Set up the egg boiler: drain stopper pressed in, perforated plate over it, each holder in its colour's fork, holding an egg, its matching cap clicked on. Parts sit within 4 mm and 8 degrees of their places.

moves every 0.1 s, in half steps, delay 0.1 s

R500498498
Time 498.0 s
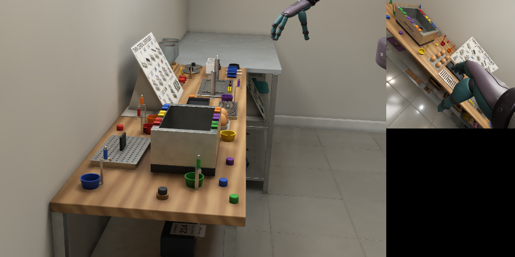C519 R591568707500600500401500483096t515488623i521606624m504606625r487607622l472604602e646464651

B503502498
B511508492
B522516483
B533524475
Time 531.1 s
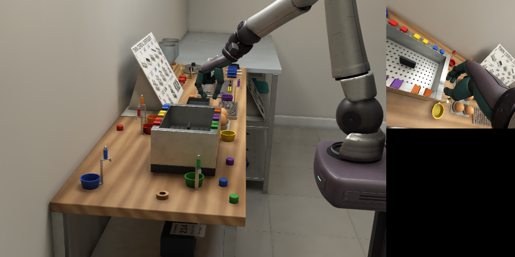C519 R519608646500600499404500530018t515530625i524563625m507564626r490541566l479539559e586513577

R530544556
R519538530
R509524511
hold
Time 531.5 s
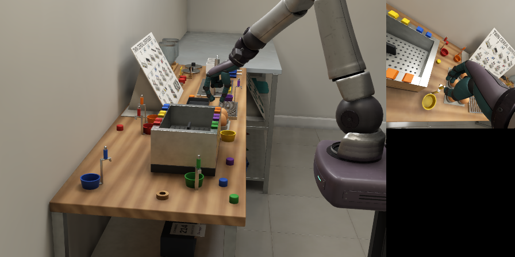C519 R523614655500600500406501535018t515530625i524563625m507564626r490540566l479539560e582516582

hold
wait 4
R500498498
hold
R500498498
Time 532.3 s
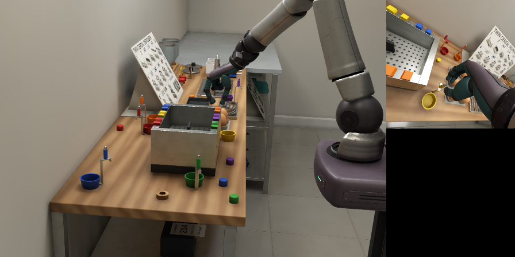C519 R524615655500600500407500536018t515530625i524563625m507564626r490540566l479539560e582516582

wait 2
R502516500500502502500t500501500
R500534500500504502500
R502550500
R500554500
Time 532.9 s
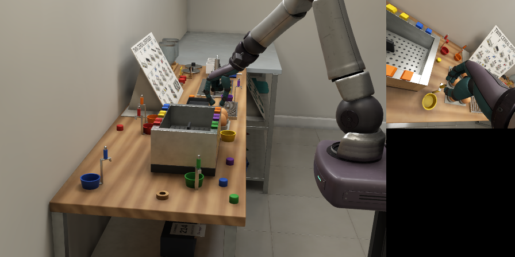C519 R523618655500600500407500537017t515531625i524563625m507564626r490540566l479539560e581517584

R502544500
R502532498
hold
R502506498
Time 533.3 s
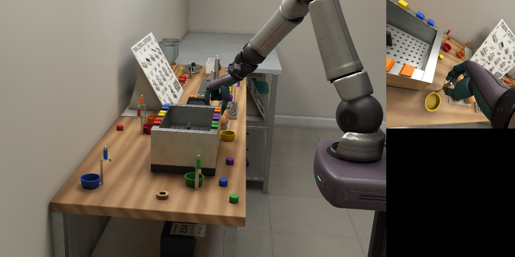C519 R523625655500600500407500537017t515531625i524563625m507564626r490540566l479539560e580518587

hold
hold
Rt500506500i500495500m500494500
hold
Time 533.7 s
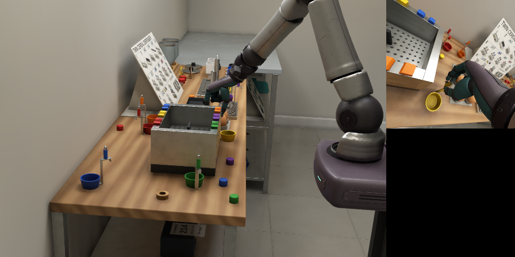C519 R523626655500600500407500537017t515531625i524563625m507563626r490540566l479539560e580518587

Rt500506500i500495500m500494500
Rt500505500i500494500m500493500
Rt500501500i500495500m500498499
Ri500494500
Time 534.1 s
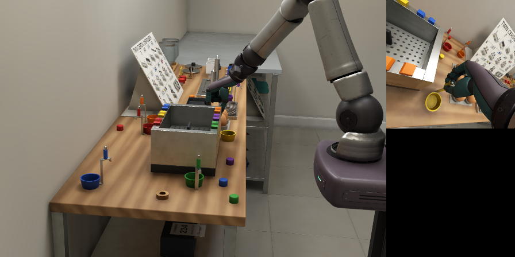C519 R523626655500600500407500537005t516537625i524556626m507557627r490540566l479539560e580518587

Rt500506498i500498499m499495498
Rt500511497i499497498m499493498r500501499l500500499
R502496498t500512496m499493498r500500497l501500497
R502484498
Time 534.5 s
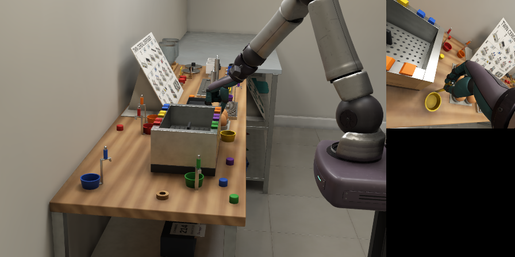C519 R523626655500600500407500537002t516538625i524554625m506556626r490540565l479539558e580518587

R502464498t500510497i499497499r500500497l501501497
R500432500m500493497r500500497l501500498
R500402500r500500497l500500498
R500376498r500500497l500500498
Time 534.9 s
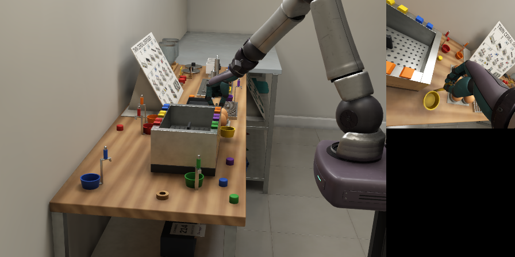C519 R523618655500600500407500537002t516538625i523554625m506556626r490540561l479539555e582516583

R500360496
R488358482500498500500r500501498l500501498
R472366466500494498500
R445382439498488498500t500512496i499496499r499501498l500501498
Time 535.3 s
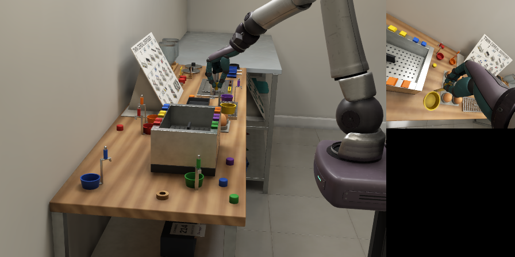C519 R522598654499600500407499537002t516538625i523554625m506556626r491541559l479540553e586513576

R423396416498486496500t500513496m500492497
R405416398498482496500i499495498m500492496r500501498l500501499
R395432387498480496500l500501499
R389452382498478498500t499511496i499496498m499492496r500502499
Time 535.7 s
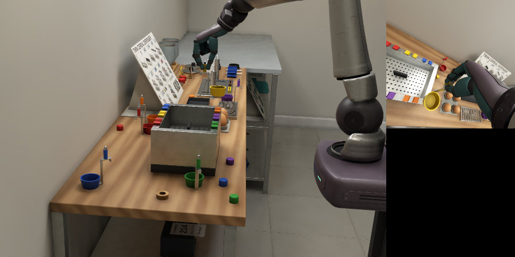C519 R508581638502600500404502527001t516538625i524553625m507556626r490542556l478542551e589511568

R386470378498478498500t499510497i499498499m499493497
R387494380498478498500
R395516385500480498500
R414540407500484498500
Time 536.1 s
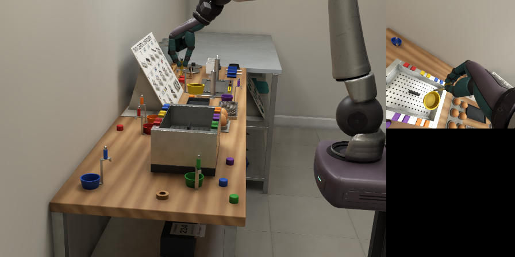C519 R492578621503600499402504517002t515538625i523554625m507556626r490543556l478542551e586511566

R438556432500488498500
R464556462
R484546482
R497528494
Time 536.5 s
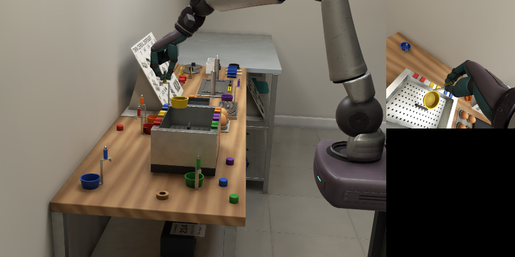C519 R481587610505600500401505510002t515538625i523554625m507556626r490543556l478542551e579513565

hold
hold
hold
hold
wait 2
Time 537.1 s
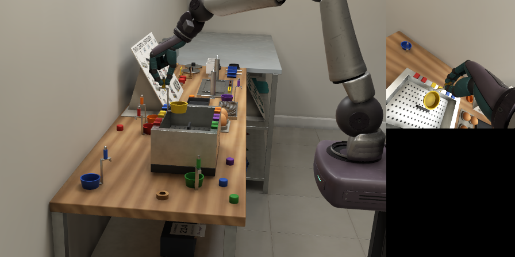C519 R481589610505600500401505510002t515538625i523554625m507556626r490543556l478542551e579513565

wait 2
R504518500508496503500
R506538499514494504500
R504560498514494504500e493502493
R502570498
R498570500
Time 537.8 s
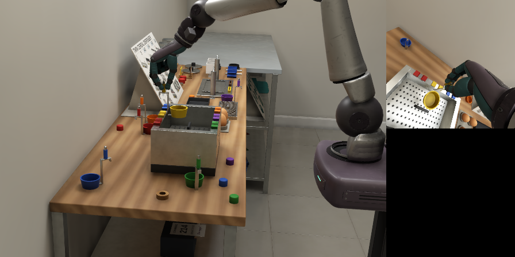C519 R481595610503600506400502508002t515538625i523554625m507556626r490543556l478542551e578514565

R498564502
R498552502
R500542502
R500532500
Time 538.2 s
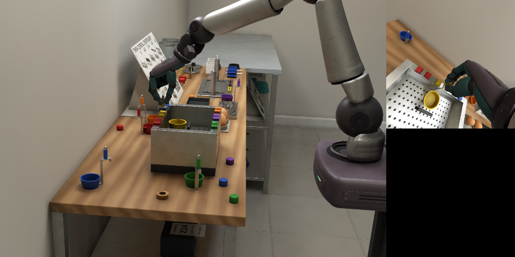C519 R481604610503600507400502507002t515538625i523554625m507556626r490543556l478542551e575515566

R502524500
R502514500
hold
hold
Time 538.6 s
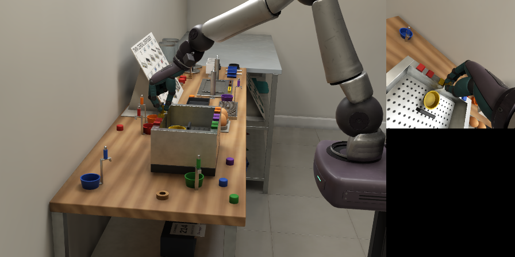C519 R481609610503600506400502507002t515538625i523554625m507556626r490543556l478542551e574516567

hold
R502500500t499508498i500499500m499495498
R502502500t500503499m500498499
Rt500499500i500501500m500501500
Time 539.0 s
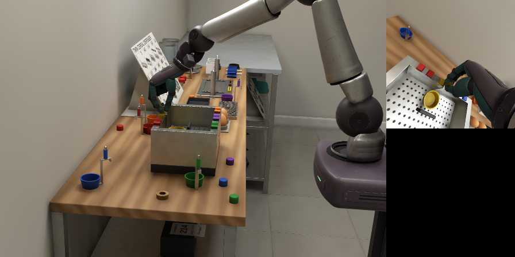C519 R481609610503600507400502507002t515538625i523554625m506556627r490543556l478542551e574516567

R502498500t500497500i500503500m500503500
R500478500500502500500t500495500i500505500m500505500
R497456494500506502500t499492499i500509500m500508499r500498504l500498504
R485436476500518502500t500495499i500508500m500505499r500499503l500499503
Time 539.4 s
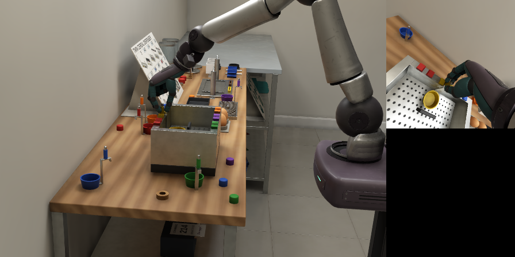C519 R481609610503600506400502508008t516535625i524557625m506559627r490543556l478542551e574516567

R469430452500532502500i500503500m500502499r500498507l501498506
R448442425498552500500t500501500l500500503
R433460403496568502500t500501500m500499500r500500504l500500503
R421482388496580503500r500500502l500500502
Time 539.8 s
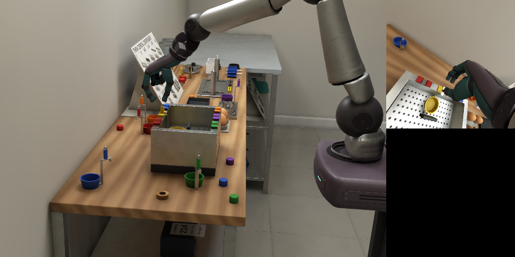C519 R475599603504600505404502527018t515530624i524563625m506564625r490540563l478540557e573515555

R417498381498586504500r500500502e425562350
R414512377499588506500
R414526373501588506500l501500501
R416540375501586506500r500500501
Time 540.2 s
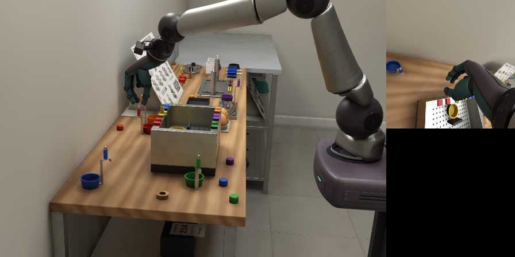C519 R462599584504600501426502568017t515531624i524563625m506563626r490541565l478540558e560527532

R421554382499584506500
R433566401499570506500l500499501
R449570423499556506500
R469562452500536504500
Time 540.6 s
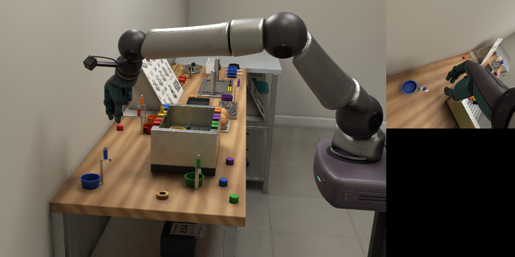C519 R450606567501600500458500591017t515531624i524563625m506563626r490541566l479539559e549543520

R485546474500520502500
R495528489
hold
hold
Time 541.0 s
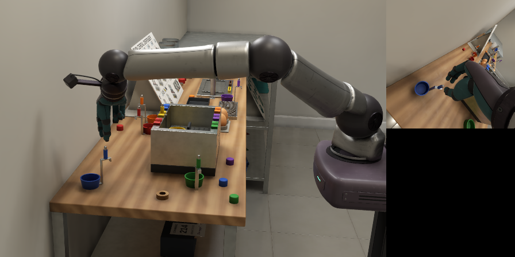C519 R446615560500600501474499596017t515531624i524563625m506563626r490541566l479539560e543553518

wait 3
R502498502
R502498504
hold
R502498504500502500500
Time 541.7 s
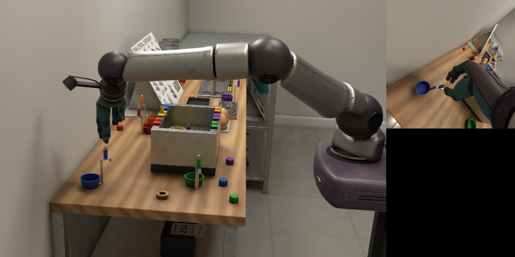C519 R446615560500600501474499596017t515531624i524563625m506563626r490541566l479539560e543553518

hold
hold
hold
R502516500
R502534500498500500500
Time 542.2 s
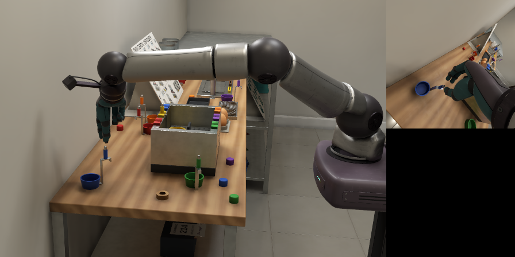C519 R446615560500600501474499597017t515531624i524563625m506563626r490541566l479539560e543553518

R502550500
R502552500
R504544500
R502532500
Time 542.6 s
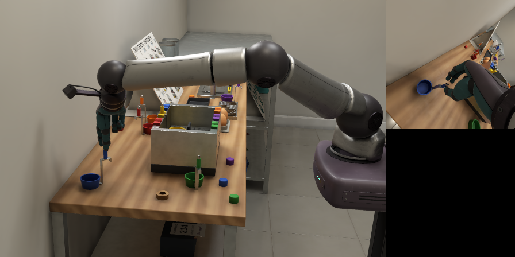C519 R446623560500600500475500597017t515531624i524563625m506563626r490541566l479539560e541556517

hold
hold
R502500502500500502500
hold
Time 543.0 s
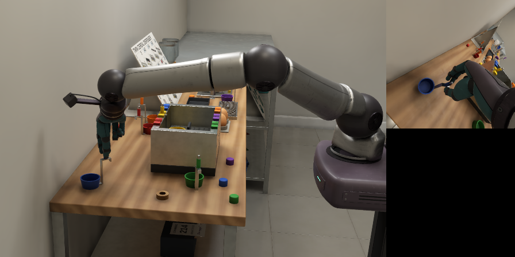C519 R446626560500600500474500597017t515531624i524563625m506563626r490541566l479539560e541557517

hold
hold
Rt500504500i500495500m500494500
hold
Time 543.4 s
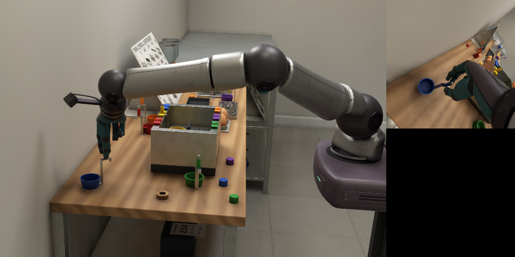C519 R446626560500600500474500597016t515531624i524563625m506563626r490541566l479539560e541557517

Rt500504500i500495500m500494500
Rt500504500i500495500m500494500
Rt500504500i500495500m500494500
Rt499500500i500495500m500499499
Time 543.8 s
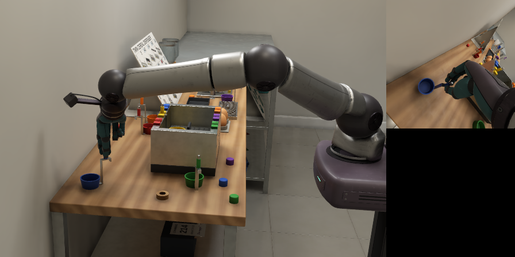C519 R446626560500600500474500597004t515535625i524555626m507555626r490541566l479539560e541557517

Rt500502499i500499499m500498498
Rt500508498i499498499m499496498r500500499l500501499
Rt501512496i499497498m499494498r500500497l501500497
Rt501509497i499497499m500495498l501500497
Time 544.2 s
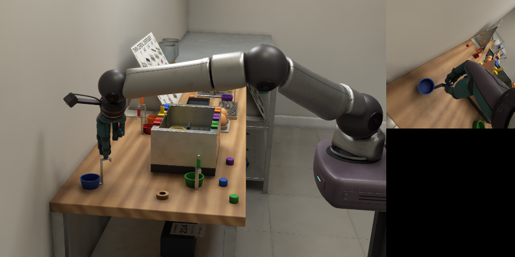C519 R446626560500600500474500597003t515536624i524555625m506554626r490541566l478539559e541557517

R504490502i499496498r500500497l501501497
R504476502t500507498r500500497l501500497
R505448507500494500500r500500497l500500498
R510418515500486500500i499496499r500500497l500500498
